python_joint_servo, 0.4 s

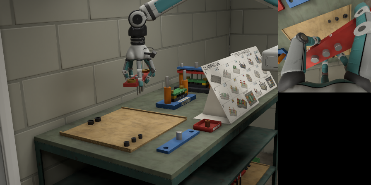R joints -38 53 64 0 62 19, 605 426 250, 1 0 -100, 94 33 1, 49, tips 0 -31 145, 99 -36 138, 19 28 146, -18 28 147, -100 -36 138. Torso joints 863. Base. Camera -247 1588 544, 58 -78 -23, -81 -58 -4
arm.servo_j([-0.664, 0.923, 1.116, -0.007, 1.087, 0.327])
arm.gripper.move(0.049)
arm.move_thumb(0.000, -0.031, 0.145)
arm.move_index(0.099, -0.036, 0.138)
arm.move_middle(0.019, 0.028, 0.146)
arm.move_ring(-0.018, 0.028, 0.147)
arm.move_little(-0.100, -0.036, 0.138)
torso.move(0.863)
base.move(0.000, 0.000, 0.000)

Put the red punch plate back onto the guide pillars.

arm.servo_j([-0.568, 0.839, 1.254, -0.005, 1.033, 0.268])
arm.gripper.move(0.033)
arm.move_thumb(0.000, -0.016, 0.139)
arm.move_index(0.096, -0.031, 0.141)
arm.move_middle(0.011, 0.015, 0.140)
arm.move_ring(-0.010, 0.014, 0.140)
arm.move_little(-0.096, -0.031, 0.140)
